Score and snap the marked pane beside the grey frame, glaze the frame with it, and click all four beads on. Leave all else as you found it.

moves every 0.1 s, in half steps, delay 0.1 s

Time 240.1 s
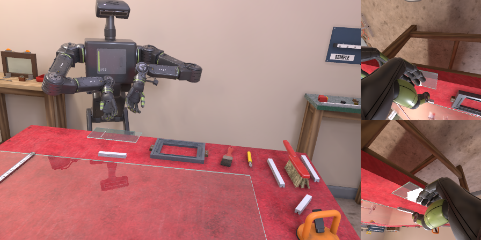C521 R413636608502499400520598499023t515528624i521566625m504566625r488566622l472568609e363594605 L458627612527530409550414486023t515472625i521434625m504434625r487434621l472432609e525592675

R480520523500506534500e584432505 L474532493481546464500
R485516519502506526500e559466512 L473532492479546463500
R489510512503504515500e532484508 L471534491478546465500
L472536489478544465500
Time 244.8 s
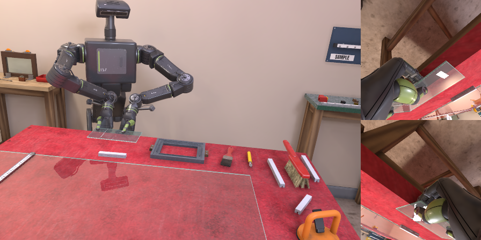C521 R410652595499500400499600500000t516541623i521552625m505552626r487553621l472552610e365591604 L443652590478499402500400501000t515460623i521449624m505449624r486449622l472449609e515604666

hold
hold
R500482500 L499486502
R499468502 L499470502
R499460502 L499462502r504512494l501502500
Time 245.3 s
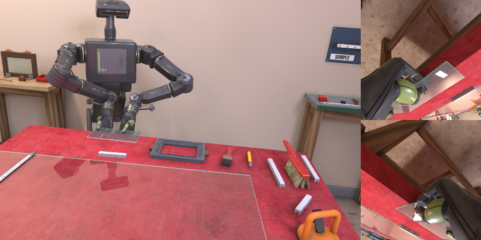C521 R410650595499500400498600500000t516541623i520552625m504552626r487552621l472551609e364589604 L443650590478500402499400500000t516460623i521449625m505449624r486449622l473450608e515603666

R499462502 L499462502
R499476502499500490500 L499476502501498510500
R497490501498500483500 L497490501500498516500r501509495l500501500
R497498501498500478500 L497498501501500519500
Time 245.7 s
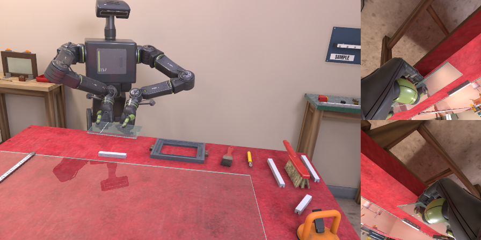C521 R410644595499500400502600500000t515540624i520551624m504552625r487552621l472551609e362586603 L443645591479500402503400499000t516460624i521449625m505449624r489449622l473450609e516600666

R499498502498500478500t509551461i498473484 L500498500501500519500
R501498503498502478500 L499498502501500519500
R499496502496502477500t510552460i498476485m501482490 L499498502501500519500t509449461i498527483m500513493r501511494
R499496502497500476500 L499498502502498522500
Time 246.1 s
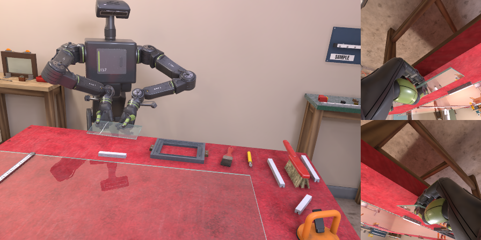C521 R410645595499499400514599499000t514538624i521549624m504552625r487554622l472553610e359587603 L443644590478498402515401498000t515461624i521451624m505448624r489447622l473448610e519601670

R499498502497500476500i498478486 L499498502502498522500i498525484m501512493
R499498502498502474500i498479488 L498498504502498522500t511447460i498523485l501505498
R499498502498502474500 L499498502502498522500i498521487m504512493r501511494
R499496502497502473500i498483489m500484490r502489495 L497498501501498523500
